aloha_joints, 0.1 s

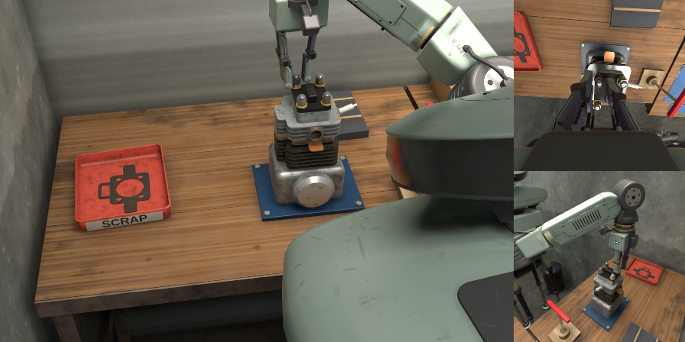R joints 43 114 -69 76 -70 115 -135, 747 -9 248, 0 0 -100, -7 -100 0, 21. Torso joints 606. Base. Camera -133 288 846, 73 -19 -66, -26 -97 -2
[0.754, 1.985, -1.197, 1.323, -1.219, 2.007, -2.348, 0.18, 0.606, 0.000, 0.000, 0.000]

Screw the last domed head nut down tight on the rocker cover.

[0.759, 1.988, -1.193, 1.326, -1.220, 2.003, -2.521, 0.07, 0.605, 0.000, 0.000, 0.000]
